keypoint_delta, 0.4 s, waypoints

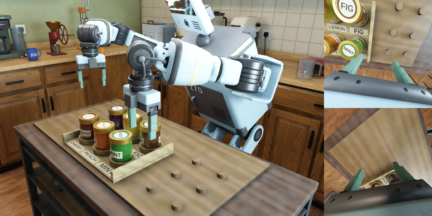R -291 334 1119, 0 100 0, 91 0 41, 83. L -52 339 696, 0 100 0, 63 0 -78, 83. Base. Camera 516, 0 37 93, 100 -1 0

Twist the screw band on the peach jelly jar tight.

R500499500 L546495452512499510490500489 B500500500
